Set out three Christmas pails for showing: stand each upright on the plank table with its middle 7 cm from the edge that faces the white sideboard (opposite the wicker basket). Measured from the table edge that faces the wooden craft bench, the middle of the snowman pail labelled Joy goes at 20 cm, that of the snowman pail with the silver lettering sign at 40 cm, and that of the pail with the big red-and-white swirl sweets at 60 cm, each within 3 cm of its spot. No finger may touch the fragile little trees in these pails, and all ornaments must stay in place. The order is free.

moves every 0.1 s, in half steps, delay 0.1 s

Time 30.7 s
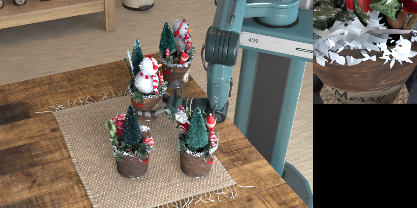C536 R504742578405512528528500596085t500450622i510550624m490548624e557678553

R601496500e623506471
R600496507500500500500
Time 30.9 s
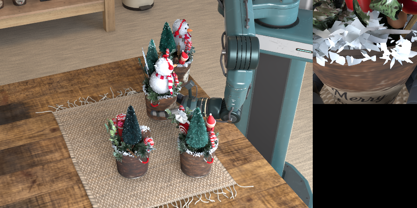C536 R515742578405512528528500596085t500450622i510550624m490548624e570679550

R598500515
R595502525500498500500
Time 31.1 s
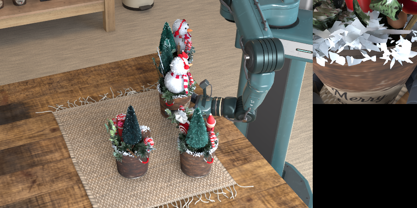C536 R526742580405512528528500596085t500450622i510550624m490548624e586680548

R591504533500496500500
R572512539500492500500e640524565
